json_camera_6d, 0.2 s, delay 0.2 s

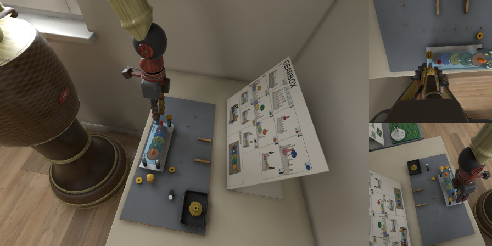R -102 -37 641, -7 57 82, -17 80 -57, 20. Base. Camera 606, 6 -57 -82
{"arm": {"position": [-0.102, -0.037, 0.641], "rotation": [0.983, 0.180, -0.042, -0.171, 0.801, -0.574], "gripper": 0.020}, "base": [0.000, 0.000, 0.000]}

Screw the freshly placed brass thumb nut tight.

{"arm": {"position": [-0.102, -0.037, 0.641], "rotation": [0.759, 0.563, -0.327, -0.647, 0.599, -0.472], "gripper": 0.035}, "base": [0.000, 0.000, 0.000]}
